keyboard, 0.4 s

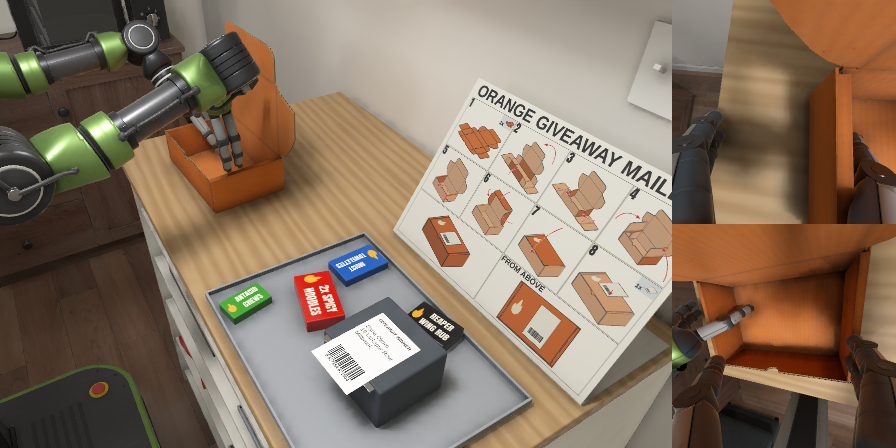R -228 506 915, -13 95 29, 55 32 -77, 126, tips 0 -75 146, 12 74 146, -12 74 146. L -289 605 1100, 33 91 25, 51 5 -86, 126, tips 0 76 145, 12 -74 147, -12 -74 146. Base. Camera 624, 0 62 79, 100 -1 0

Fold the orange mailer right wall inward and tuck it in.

R> d3 r28 s8 L> d1 r33 x22 thumb 0 1 0
